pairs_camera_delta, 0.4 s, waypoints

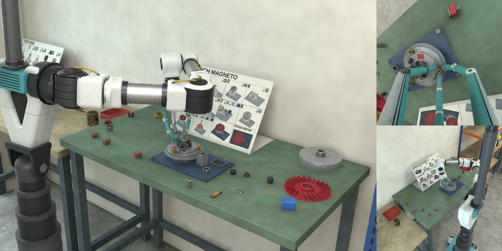R -41 49 1785, 9 98 18, 12 -19 97, 16, tips 0 -14 199, 12 7 200, -12 8 200. Base. Camera 791, 1 -92 -38

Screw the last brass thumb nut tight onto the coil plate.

position x=+0 y=+0 z=+0 rotation rx=+3.7 ry=+40.0 rz=+7.4 grip=-16 thumb thumb_x=+0 thumb_y=+5 thumb_z=+0 index index_x=-5 index_y=-3 index_z=+0 middle middle_x=+5 middle_y=-3 middle_z=-1 | base forward=+0 left=+0 turn_left=+0.0
